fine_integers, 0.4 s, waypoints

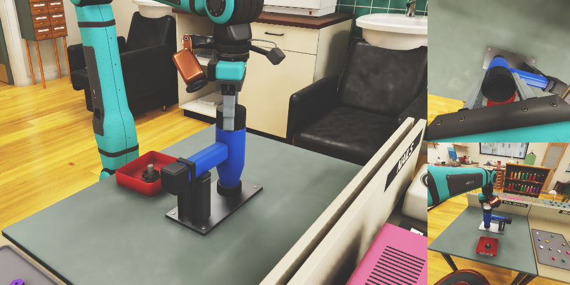R 500 -125 179, 0 0 -100, 39 -92 0, 58. Camera 870 -782 477, -48 77 -42, 85 53 1
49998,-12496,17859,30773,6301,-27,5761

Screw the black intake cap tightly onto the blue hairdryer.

50015,-12561,18651,30728,6545,-43,8689
